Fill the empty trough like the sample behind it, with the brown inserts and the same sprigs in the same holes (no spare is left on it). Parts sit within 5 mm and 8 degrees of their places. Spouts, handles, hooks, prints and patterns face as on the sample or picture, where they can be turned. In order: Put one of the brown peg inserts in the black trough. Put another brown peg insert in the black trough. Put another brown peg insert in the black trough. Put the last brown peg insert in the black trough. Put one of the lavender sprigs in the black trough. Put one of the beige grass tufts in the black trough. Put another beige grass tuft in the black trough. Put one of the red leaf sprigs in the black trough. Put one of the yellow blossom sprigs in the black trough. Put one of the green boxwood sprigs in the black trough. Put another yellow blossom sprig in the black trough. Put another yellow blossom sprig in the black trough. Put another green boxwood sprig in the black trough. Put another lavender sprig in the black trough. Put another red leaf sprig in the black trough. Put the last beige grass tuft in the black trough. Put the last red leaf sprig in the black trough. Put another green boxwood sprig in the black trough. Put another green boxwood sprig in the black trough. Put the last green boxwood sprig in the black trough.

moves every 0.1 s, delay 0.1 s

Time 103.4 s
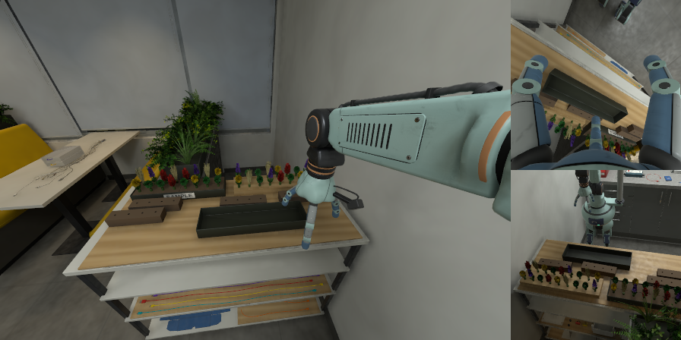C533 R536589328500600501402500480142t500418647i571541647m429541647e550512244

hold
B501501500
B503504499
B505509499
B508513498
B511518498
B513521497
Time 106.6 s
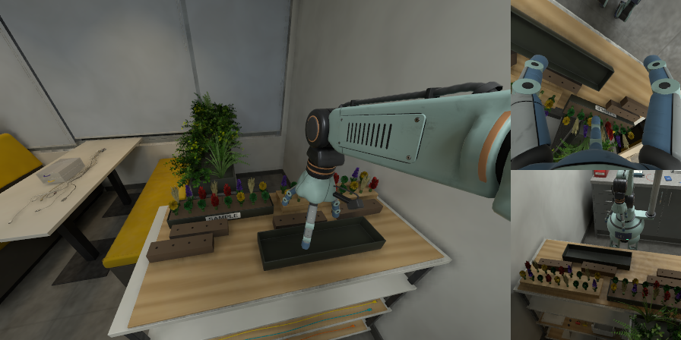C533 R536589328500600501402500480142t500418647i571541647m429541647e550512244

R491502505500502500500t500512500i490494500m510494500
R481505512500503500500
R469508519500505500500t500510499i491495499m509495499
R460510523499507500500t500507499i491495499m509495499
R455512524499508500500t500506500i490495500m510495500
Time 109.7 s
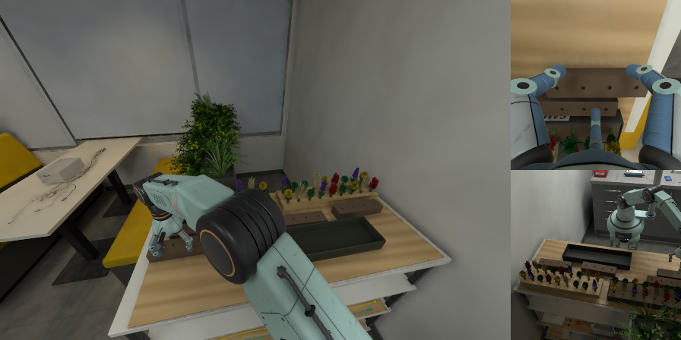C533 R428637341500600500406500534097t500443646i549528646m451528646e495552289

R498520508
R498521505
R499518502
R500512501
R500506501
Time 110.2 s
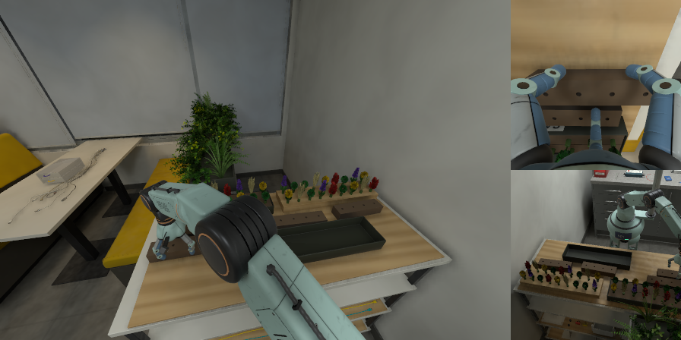C533 R428647344500600500406500534097t500443646i549528646m451528646e493558292

R500503500
hold
Rt500506500i495498500m505498500
Rt500505500i495497500m505497500
Rt500508500i490495500m510495500
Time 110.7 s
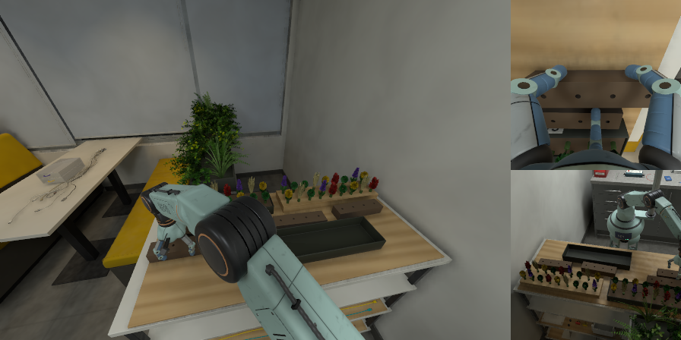C533 R428649344500600500406500534093t500446646i547527646m452528646e492559292

Rt500508500i489494500m512493500
Rt500500501i501500500m501500500
R500500501t500497500
R500501502i506504500m496502500
R500503502i503502500m498501500
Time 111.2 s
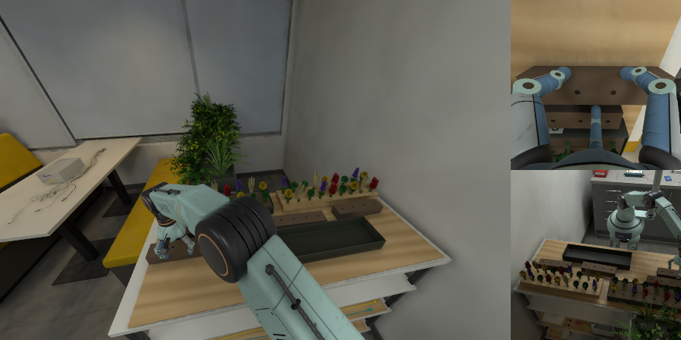C533 R428649344500600500406500534084t500450647i543525646m457525647e492559292

R500504501i501501500
R500503501
Ri499500500
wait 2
Rt500505500i496497500m504497500
hold
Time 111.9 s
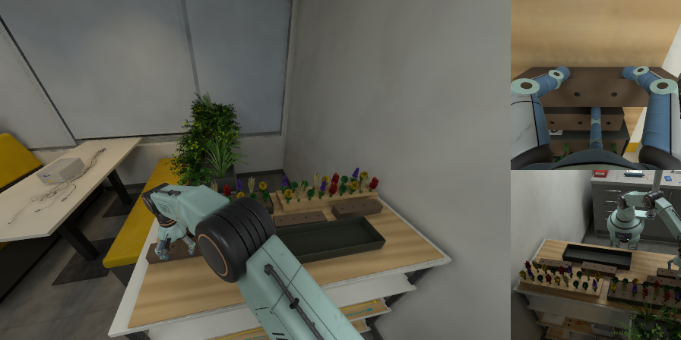C533 R428650345500600500406500534086t500449646i544526647m456525647e492560293

Rt500505500i496497500m504497500
Rt500499500i495498500m501500500
Rt500499500i495498500
hold
Ri495498500
Ri495498500m501500500
Rt500501500i498500500
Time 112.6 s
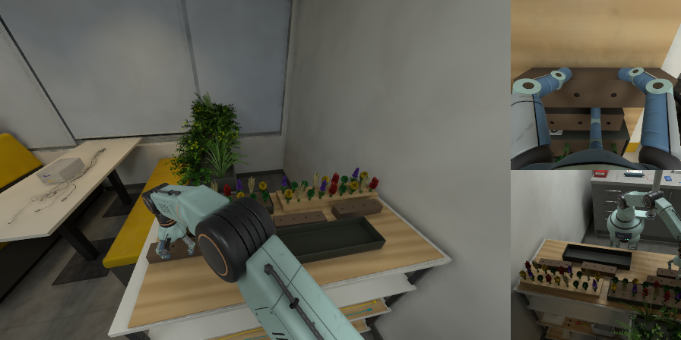C533 R428650345500600500406500534079t500452647i539522647m457524647e492560293

Rt500505500i495498499m506497500
Rt500509499i490495498m511494499
Rt500509499i488494497m513493498
hold
hold
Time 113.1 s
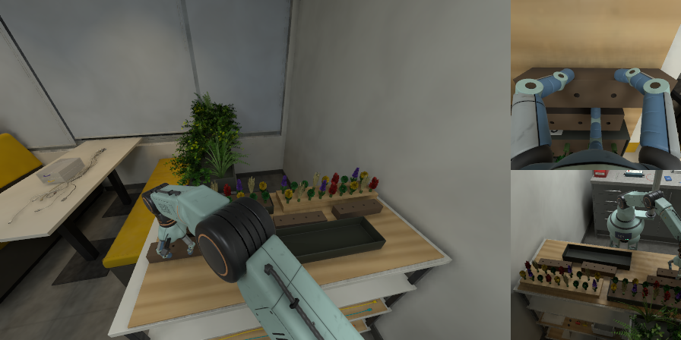C533 R428650345500600500406500534071t500456646i535518646m458524647e492560293

Ri492499499
hold
hold
R500490500
R500478500
R500463500
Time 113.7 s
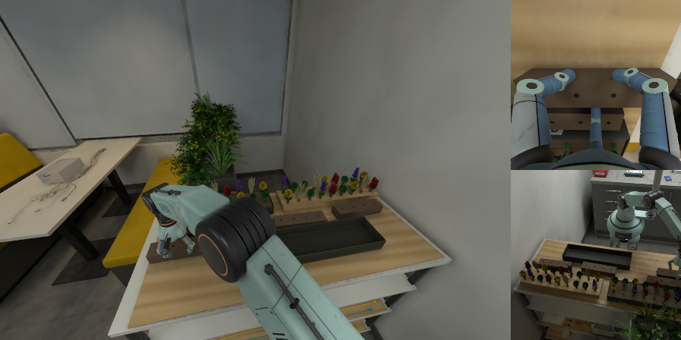C533 R428648344500600500406500534070t500457646i534516646m458524647e492560293

R505455500
R522463501
R541479503
R551491505
R555497505
